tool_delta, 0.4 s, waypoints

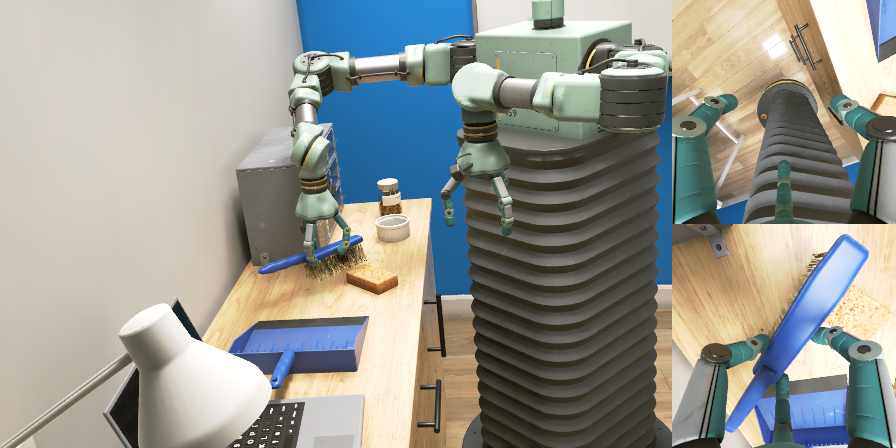R -116 649 1582, -3 100 3, 63 4 -78, 59, tips 0 -27 147, 37 20 147, -38 19 146. L 212 507 1304, 0 100 0, -99 0 15, 114, tips 0 65 146, 57 -32 147, -57 -32 147. Camera 1542, -5 35 94, 99 13 0

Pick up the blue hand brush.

R500496475500500499485t500515494i495488498m505488498 L500500500500500500501t500500500i500500500m500500500
